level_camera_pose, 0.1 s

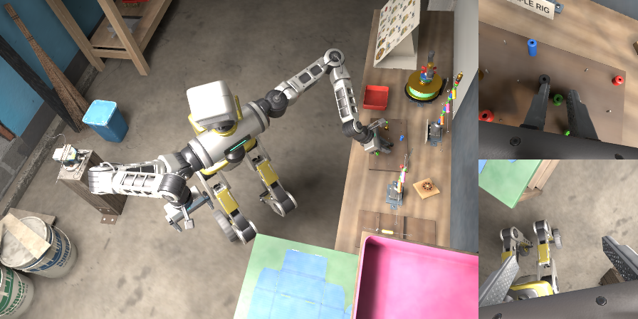R -339 1034 452, 0 100 0, -83 0 -56, 110. L 363 1355 836, 71 71 -5, -8 0 -100, 24. Base. Camera 1388, -16 84 52, 98 19 0
R415759363500600500417500444110 L591839459571571495492500400024 B500500500

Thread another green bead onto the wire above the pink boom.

L591839459570571495492500400020
